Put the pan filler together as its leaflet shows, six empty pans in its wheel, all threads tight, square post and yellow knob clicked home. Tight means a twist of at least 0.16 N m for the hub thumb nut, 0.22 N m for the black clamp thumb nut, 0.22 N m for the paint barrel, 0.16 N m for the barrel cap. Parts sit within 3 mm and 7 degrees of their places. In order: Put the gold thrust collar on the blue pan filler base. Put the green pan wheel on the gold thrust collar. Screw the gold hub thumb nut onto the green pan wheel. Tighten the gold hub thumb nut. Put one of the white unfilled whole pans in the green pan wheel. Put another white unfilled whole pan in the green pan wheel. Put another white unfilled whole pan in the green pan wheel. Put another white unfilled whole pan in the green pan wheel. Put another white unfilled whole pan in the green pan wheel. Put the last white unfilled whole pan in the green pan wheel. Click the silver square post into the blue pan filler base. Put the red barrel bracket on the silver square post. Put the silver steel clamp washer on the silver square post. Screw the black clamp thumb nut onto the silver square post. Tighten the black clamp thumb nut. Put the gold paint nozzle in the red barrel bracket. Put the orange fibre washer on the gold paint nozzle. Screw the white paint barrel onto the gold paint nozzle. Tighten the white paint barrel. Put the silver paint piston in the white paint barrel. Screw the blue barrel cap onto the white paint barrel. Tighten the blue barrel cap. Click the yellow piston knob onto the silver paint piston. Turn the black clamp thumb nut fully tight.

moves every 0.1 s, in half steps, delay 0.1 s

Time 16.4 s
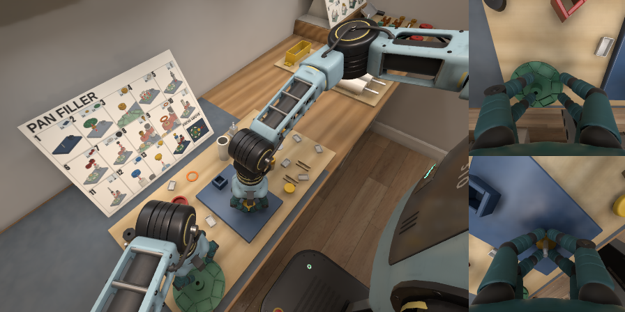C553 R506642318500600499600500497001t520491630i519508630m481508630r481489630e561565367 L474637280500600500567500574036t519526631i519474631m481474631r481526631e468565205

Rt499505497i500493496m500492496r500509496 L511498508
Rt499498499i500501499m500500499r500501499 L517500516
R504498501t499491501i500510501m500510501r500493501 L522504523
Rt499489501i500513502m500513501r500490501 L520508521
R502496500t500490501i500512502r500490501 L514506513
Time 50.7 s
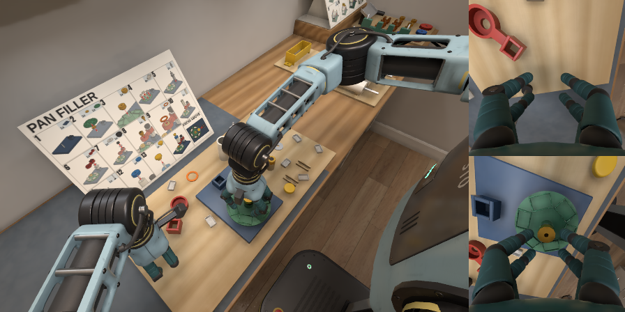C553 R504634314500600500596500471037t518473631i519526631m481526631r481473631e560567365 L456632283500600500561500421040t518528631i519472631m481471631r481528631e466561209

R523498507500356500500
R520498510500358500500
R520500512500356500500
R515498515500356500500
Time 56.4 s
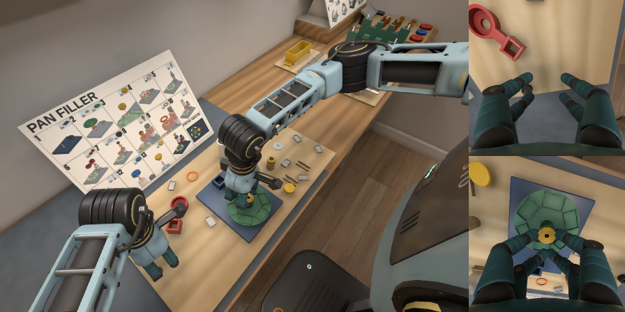C553 R501635320500600499454500411019t519482630i519518630m481506631r481496631e563574365 L456632283500600500561500421040t518528631i519472631m481471631r481528631e466561209

Rt500511496i501483493m500481490r500519490
Rt500503499i500495498m500494497r500506497
R502496500t500499500i500501500m500501500r500499500
Rt500497500i500503500m500503500r500497500
R502496498500488500500t500495500i500505500m500506500r500494500
R500496492500448500500t500487500i500512500m500518499r500480499
R499496485500404500500t500491501i500508501m500517500
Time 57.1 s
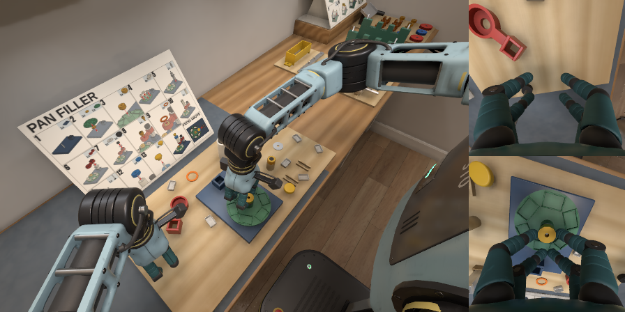C553 R501634320500600500455500410026t518479630i519521631m481509631r481492632e563574365 L456632283500600500561500421040t518528631i519472631m481471631r481528631e466561209

R500498480500372500500t500498501i500502501
R505498478500362500500t500503501i500498500r500494500
R510498480500358502500i500498500
R514498482500358502500
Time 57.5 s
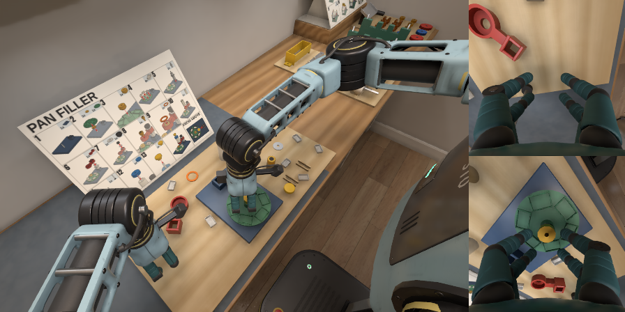C553 R501634317500600500520500402039t518472631i519527631m481526631r481475631e561571364 L456632283500600500561500421040t518528631i519472631m481471631r481528631e466561209

R517500485500358502500
R519498488500360500500
R522500490500360500500
R524498495500360500500
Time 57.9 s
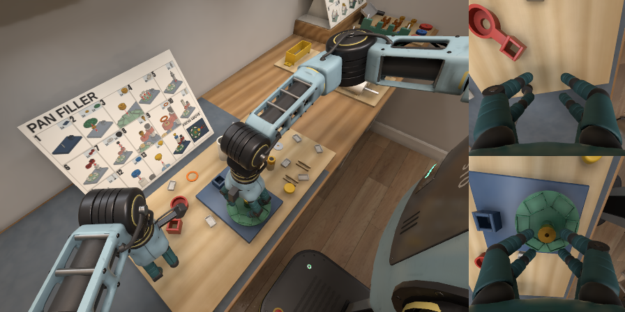C553 R503634314500600500587500451037t518473631i519527631m481526631r481474631e560568365 L456632283500600500561500421040t518528631i519472631m481471631r481528631e466561209

R524500501500358500500
R523498505500358500500
R520498510500358500500
R519498514500360500500
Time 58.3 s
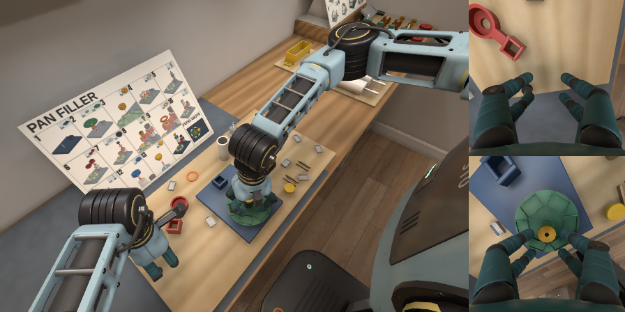C553 R507634314500600500594500534037t518473631i519527631m481526631r481474631e561565366 L456632283500600500561500421040t518528631i519472631m481471631r481528631e466561209

R515498515500360500500
R512500519500360500500
R508500520500358500500
R504498521500358500500
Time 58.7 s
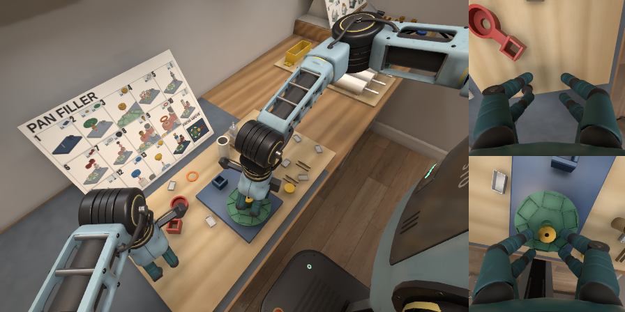C553 R509634316500600500536500593037t518473631i519527631m481526631r481474631e562562369 L456632283500600500561500421040t518528631i519472631m481471631r481528631e466561209

R500500520500358500500
R496500520500360500500t500506500i500495500m500494500r500505500
R492498519498360500500
R489498514498370500500t500506500i500495500m500494500r500505500
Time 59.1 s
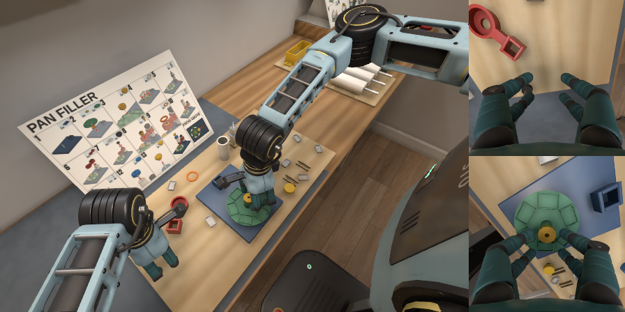C553 R509634320500600500453500588035t518475631i519526631m481525631r481475631e563560370 L456632283500600500561500421040t518528631i519472631m481471631r481528631e466561209

R492500509500410500500t500506500i500495500m500494500r500505500
Rt500506500i500495500m500494500r500505500
R502500502t500500499i500495500m500494500r500505500
Ri500499500m500494500r500505500
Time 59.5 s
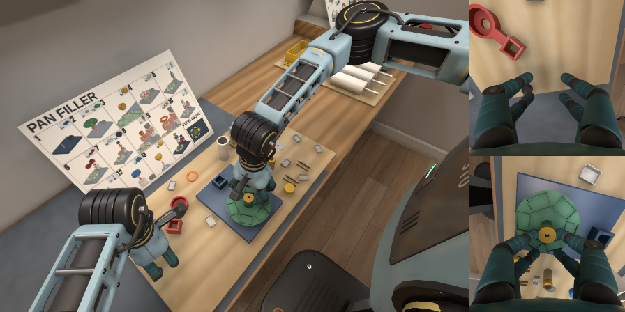C553 R507634322500600500412500547023t518481632i519520631m481518631r481481631e563559370 L456632283500600500561500421040t518528631i519472631m481471631r481528631e466561209

Rm500494500r500505500
Rm500494500r500505500
Rm500494500r500505500
Rt500499501m500494500r500505500
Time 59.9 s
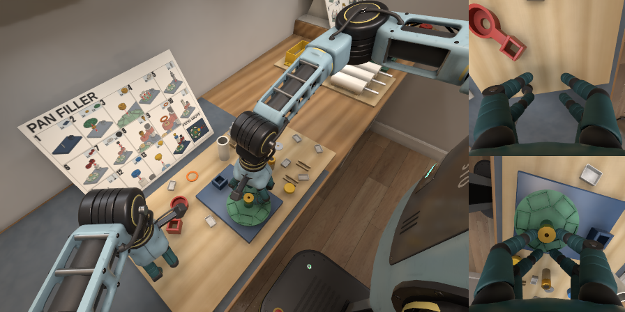C553 R507634322500600500411500546024t518480631i519520632m481511631r481487631e563559370 L456632283500600500561500421040t518528631i519472631m481471631r481528631e466561209

Rm500495500r500505500
Rr500505500
Rt500502499i500497499m500498499r500502499
Rt500509497i500487496m500488494r500511495
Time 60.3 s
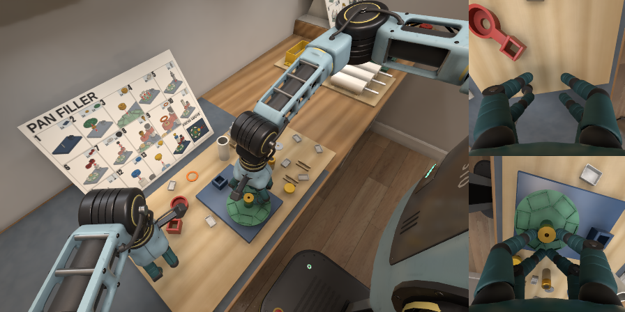C553 R507634322500600500411500546025t518479632i519520632m481506632r481492632e563559370 L456632283500600500561500421040t518528631i519472631m481471631r481528631e466561209

Rt500515495i500478491m500480488r500519489
R504500499500510500500t500517493i500473487m500475484r500524485
R509500494500550500500
R515502489500594500500m500476485
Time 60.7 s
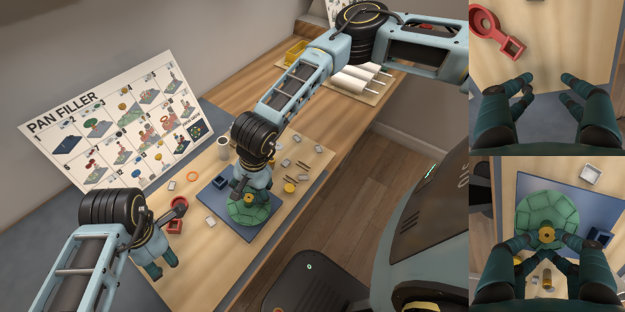C553 R507635322500600500413500549019t518482630i519518631m481504630r481494630e563559370 L456632283500600500561500421040t518528631i519472631m481471631r481528631e466561209

R515502485500626500500
R514502482500638500500
R510500480500640500500
R505500478500640500500
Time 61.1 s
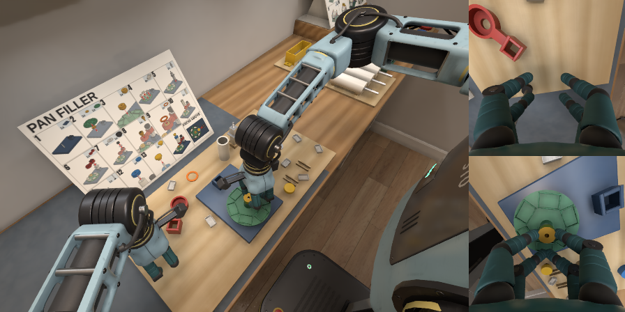C553 R509635319500600500469500595019t518483630i519518631m481504630r481494630e563560370 L456632283500600500561500421040t518528631i519472631m481471631r481528631e466561209

R500500480500640500500e492510490
R496500479500640500500
R492500482500640500500
R489500483500640500500
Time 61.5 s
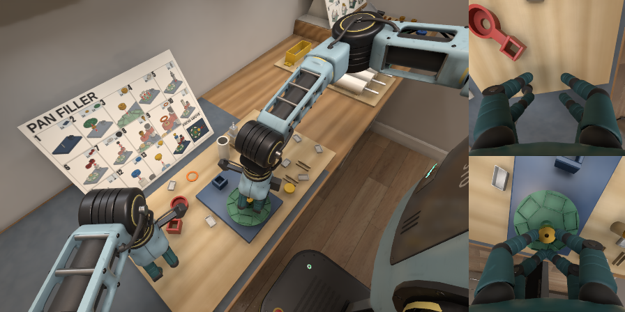C553 R509635316500600500550500586019t518483630i519518631m481504630r481494630e562563368 L456632283500600500561500421040t518528631i519472631m481471631r481528631e466561209

R486500487500640500500
R484500490500640500500
R482500496500640502500
R482500500500640502500
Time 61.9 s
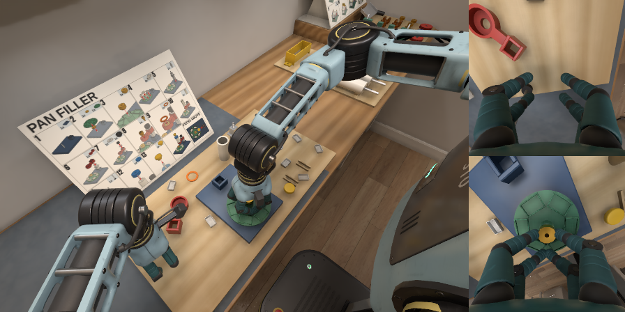C553 R506635314501600500598499519019t518483630i519518631m481504630r481494630e560566366 L456632283500600500561500421040t518528631i519472631m481471631r481528631e466561209

R483500505500638500500
R484500507500628500500
R491500506500588500500
hold
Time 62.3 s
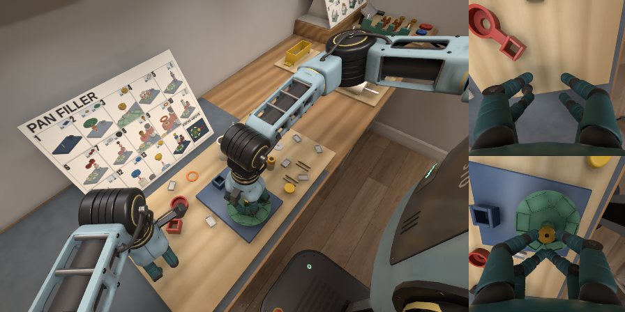C553 R503635314500600500582500443019t518482630i519518631m481504630r481494630e560569364 L456632283500600500561500421040t518528631i519472631m481471631r481528631e466561209

hold
hold
hold
R500500502500528500500
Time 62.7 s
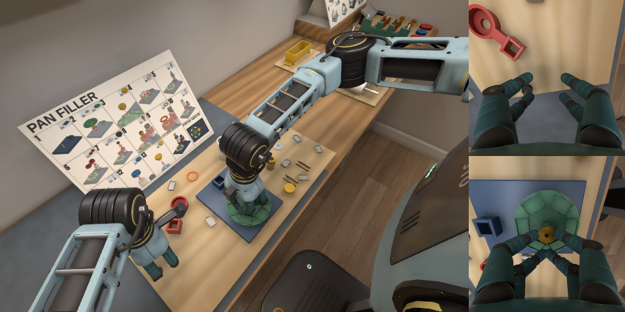C553 R502635315500600500576500435019t517482630i519518631m481504630r481494630e560569364 L456632283500600500561500421040t518528631i519472631m481471631r481528631e466561209

R497500505500548500500
R497500504500546500500
R500500502
hold
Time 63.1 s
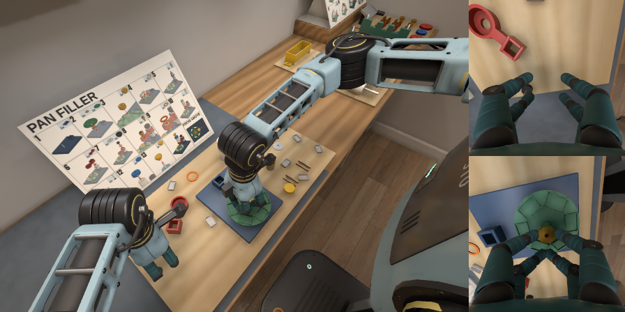C553 R502635315500600500560499420020t517482630i519518631m481504630r481494630e560570364 L456632283500600500561500421040t518528631i519472631m481471631r481528631e466561209

hold
Rt502516494i499473487
R502500500500506502500i499473487
R500500502500528502500i499473487
R499500506500548500500i498473487
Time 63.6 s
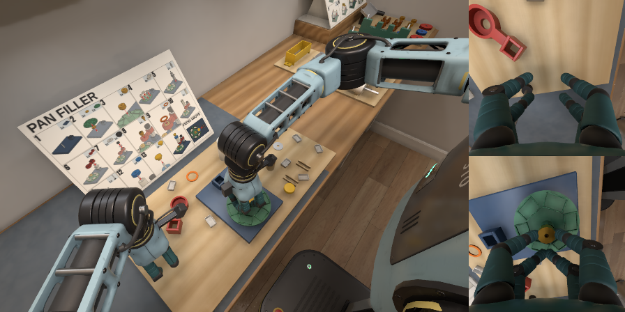C553 R502635315500600500559500419020t517481630i519518631m481504630r481494630e560570364 L456632283500600500561500421040t518528631i519472631m481471631r481528631e466561209

R497500504500544500500i498474487
R496500501i498474488
Ri498474487
Ri498474488
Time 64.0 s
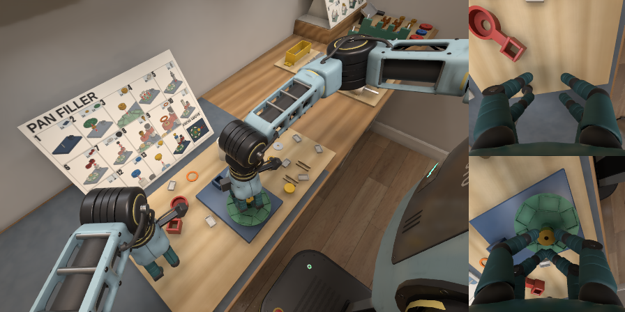C553 R502635316501600500540500408018t519482630i519517631m481504630r481494630e561571364 L456632283500600500561500421040t518528631i519472631m481471631r481528631e466561209

Ri499474488
Rt500512496i499480491m500482489r500518490
Rt500504499i500493498m500494497r500506497
R496498497t500499500i500501500m500501500r500499500
R496498497t500497500i500503500m500503500r500497500
R498498498t500495500i500504500m500505500r500495500 L504500501
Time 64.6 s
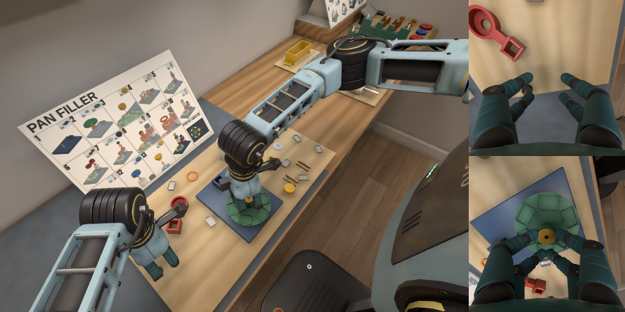C553 R502635316500600500539500408023t519481630i519520631m481505631r481492631e561571364 L456632283500600500561500421040t518528631i519472631m481471631r481528631e466561209

R500496498t500490500i500508499m500518500r500485500 L519498516
R504490501t500493500i500506500m500516500r500487500 L537498538
R509470506t500493500i500507500m500517500r500485500 L560498564
R515452517t500499500i500503500 L574502583e483514580
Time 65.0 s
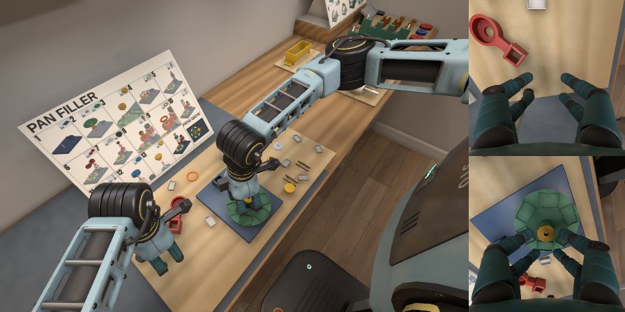C553 R501634316500600500539500408038t519472630i519526631m481520631r481479631e560571364 L459632287500600500561500421040t518528631i519472631m481471631r481528631e465562211

R535452548500498500500t500500501 L581512591e486518595
R556466581500496500500 L578524586
R574484604500494500500 L562538566
R582494615 L542544542
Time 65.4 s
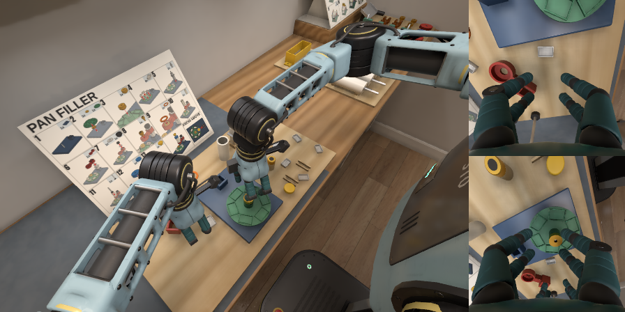C553 R507627325500600500540500408041t519471631i519528631m481528631r481472631e566567371 L472635302500600500561500421040t518528631i519472631m481471631r481528631e463565226

R586498618500496498500 L521534519
R586500618500496498500
R586500618500494498500
R586502618500494498500
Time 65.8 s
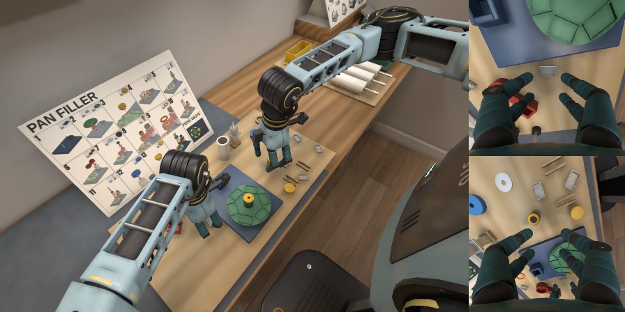C553 R522626346499600499542500409041t519471631i519528631m481528631r481472631e586565383 L476640306500600500561500421040t518528631i519472631m481471631r481528631e464569232

R586508618500494498500
R584518616
R577534608502496498500e595488504
R570550596502496498500
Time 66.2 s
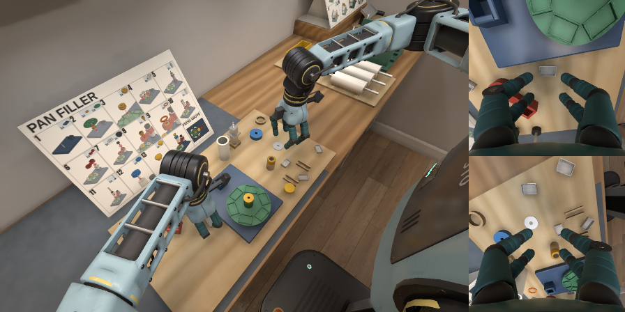C553 R536628366499600499545499411041t519471631i519528631m481528631r481472631e608563387 L476640306500600500561500421040t518528631i519472631m481471631r481528631e464569232

R549560568502494498500
R531560539
R513542517502496500500
hold
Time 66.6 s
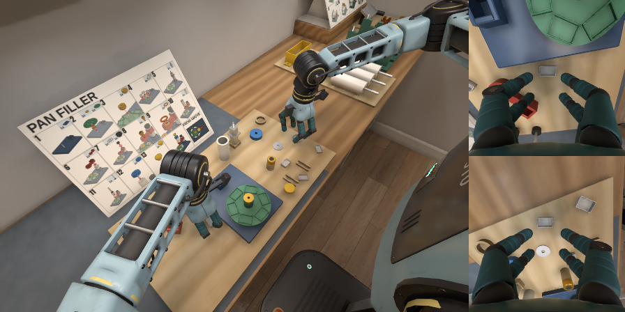C553 R544637377500600500548500412041t519471631i519528631m481528631r481472631e618563386 L476640306500600500561500421040t518528631i519472631m481471631r481528631e464569232

R502504500
L502498498
hold
hold
hold
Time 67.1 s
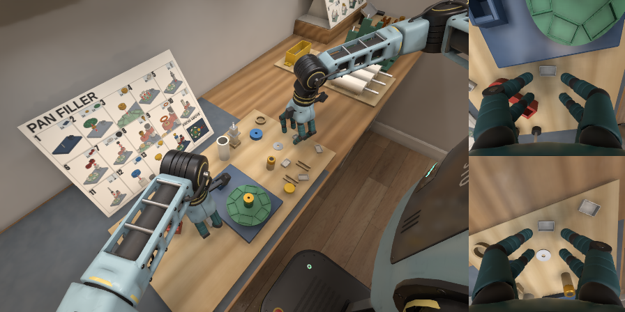C553 R545640378500600500549500413041t519471631i519528631m481528631r481472631e618564386 L476640306500600500561500421040t518528631i519472631m481471631r481528631e464569232

hold
hold
hold
R499498496
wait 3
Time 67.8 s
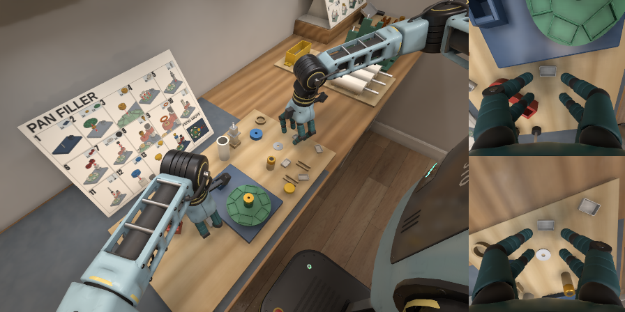C553 R545640378500600500549500413041t519471631i519528631m481528631r481472631e618564386 L476640306500600500561500421040t518528631i519472631m481471631r481528631e464569232

hold
L501508496
L501516496
L501528496500498500500
L501532496
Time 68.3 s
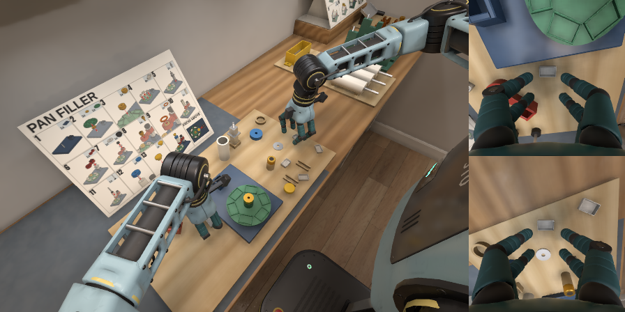C553 R545640378500600500549500413041t519471631i519528631m481528631r481472631e618564386 L476642305500600500561500421040t518528631i519472631m481471631r481528631e464569232

L502530498
L500522498t500496500i500505500m500505500r500495500
hold
Lt500496500i500505500m500505500r500495500
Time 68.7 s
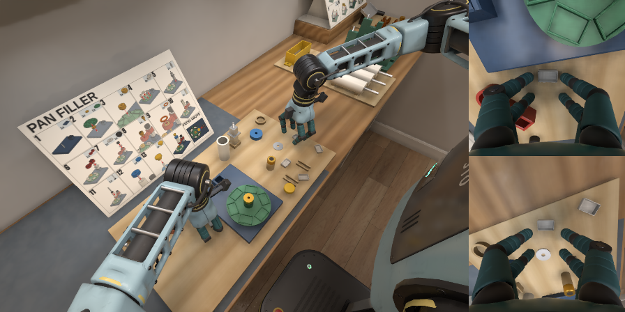C553 R545640378500600500549500413041t519471631i519528631m481528631r481472631e618564386 L476647305500600500562500421036t518526631i519474631m481473631r481526631e464571233

Lt500496500i500505500m500505500r500495500
L502500498t500496500i500505500m500505500r500495500
Lt500496500i500505500m500505500r500495500
Lt500501500i500500499m500505500r500494500
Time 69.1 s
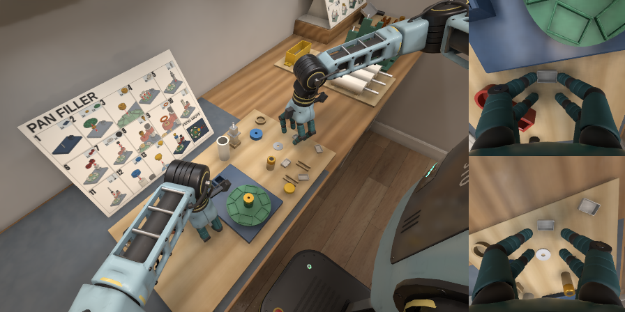C553 R545640378500600500548500413041t519471631i519528631m481528631r481472631e618564386 L476647305500600500562500421028t518522631i519478631m481479631r481521631e464571232

Li500500499m500505500r500494500
Lm500505500r500494500
Lm500505500r500494500
Li500499500m500505500r500493499
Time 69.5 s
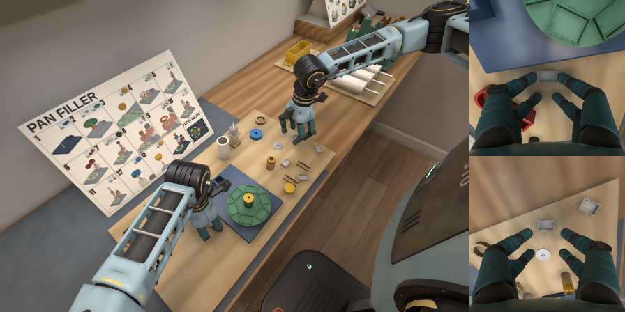C553 R545640378500600500549500413041t519471631i519528631m481528631r481472631e618564386 L476647305500600500562500421029t518523631i519478631m481485631r481517632e464571233

Lm500505500r500493499
Lm500505500r500493499
Lm500505500r500494500
Lm500505500r500494500
